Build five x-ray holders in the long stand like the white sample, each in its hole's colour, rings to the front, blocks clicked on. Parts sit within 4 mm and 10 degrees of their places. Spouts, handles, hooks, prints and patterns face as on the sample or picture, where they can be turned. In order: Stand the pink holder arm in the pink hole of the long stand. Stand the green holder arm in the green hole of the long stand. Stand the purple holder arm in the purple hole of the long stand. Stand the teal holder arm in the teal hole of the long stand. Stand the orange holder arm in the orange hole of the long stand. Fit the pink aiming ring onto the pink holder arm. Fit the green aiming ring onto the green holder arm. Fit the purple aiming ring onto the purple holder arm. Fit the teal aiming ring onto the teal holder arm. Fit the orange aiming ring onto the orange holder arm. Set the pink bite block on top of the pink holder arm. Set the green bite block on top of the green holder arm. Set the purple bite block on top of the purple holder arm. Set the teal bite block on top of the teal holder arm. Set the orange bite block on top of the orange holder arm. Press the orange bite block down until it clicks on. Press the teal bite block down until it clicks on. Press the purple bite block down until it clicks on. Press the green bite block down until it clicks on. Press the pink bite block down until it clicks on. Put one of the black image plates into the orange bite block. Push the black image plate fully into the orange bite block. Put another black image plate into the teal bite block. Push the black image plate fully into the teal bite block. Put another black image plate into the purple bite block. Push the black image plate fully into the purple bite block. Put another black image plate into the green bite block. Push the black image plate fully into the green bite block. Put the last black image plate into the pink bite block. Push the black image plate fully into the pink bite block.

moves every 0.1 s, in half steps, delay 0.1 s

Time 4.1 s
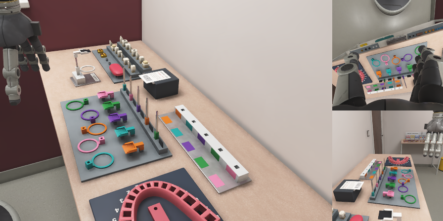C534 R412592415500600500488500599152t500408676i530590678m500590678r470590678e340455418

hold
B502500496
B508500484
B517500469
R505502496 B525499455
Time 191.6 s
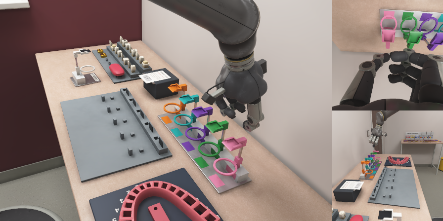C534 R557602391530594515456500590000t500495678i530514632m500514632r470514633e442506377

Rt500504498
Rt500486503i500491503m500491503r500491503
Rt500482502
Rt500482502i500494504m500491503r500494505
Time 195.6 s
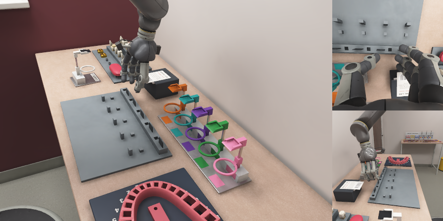C534 R477626481477597494459496591040t500467676i530538678m500530678r470538678e434498432

R460530560
R478518534501500502500
R493506510
hold
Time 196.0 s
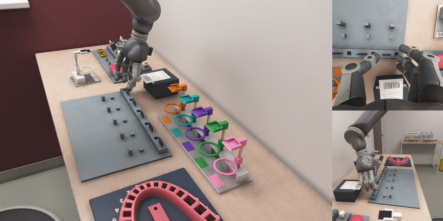C534 R469632491475596493459496591040t500467676i530538678m500530678r470538678e433504440

hold
hold
R500516500
R502532499
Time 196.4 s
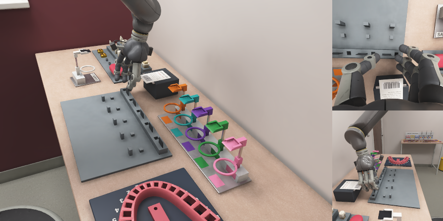C534 R470632491475597493459496591040t500467676i530538678m500530678r470538678e433504440

R502536499
R500528500
R499514498
R499504498500500500500
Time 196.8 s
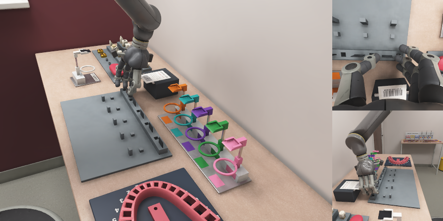C534 R470639491474596493459496591040t500467676i530538678m500530678r470538678e434509441

hold
hold
R500500500t500508500m500490500
hold
hold
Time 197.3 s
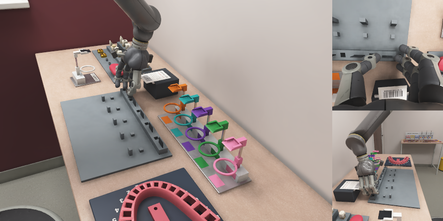C534 R470639491474596493459496591034t500470676i530538678m500527678r470538678e434509441

Rt500504500
Rt500506500m500493499
Rt500508499m500491498
Rt500510498m500488497
Rt500511497m500485495
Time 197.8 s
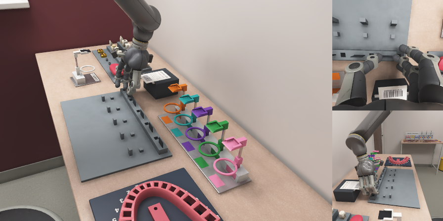C534 R470639491474596493459496591026t500474677i530538678m500524679r470538678e434509441

Rt500511496m500483493
Rt500511495m500481492
hold
hold
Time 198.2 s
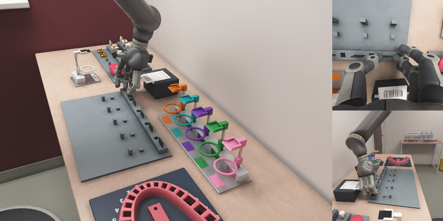C534 R470639491474596493459496591025t500475676i530538678m500523679r470538678e434509441

R500482500
R500464500t500501500m500496499
R500450500t500502500m500494499
R501446494502500499500t500503501m500491499
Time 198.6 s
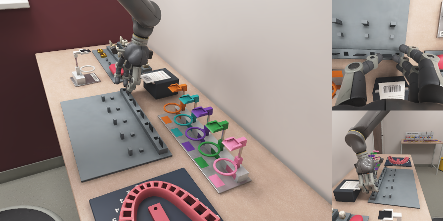C534 R470634491475596493459496591027t500474676i530538678m500523679r470538678e434507441

R507460482506500488500t500505500m500488498
R515478469511500474500t500508499m500486497
R514486462513500468500t500510497m500485495
R516486461515498466500
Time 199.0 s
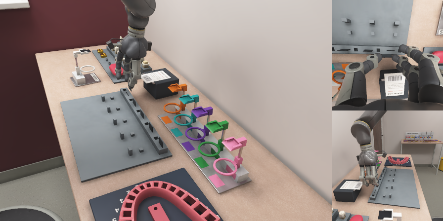C534 R472627487487599499459496591026t500473677i530538678m500522680r470538678e430495435

R517486460517498465500
R519486461517500465500t500503498m500498498
R519488461516500468500t500497500
R517488462515500466500
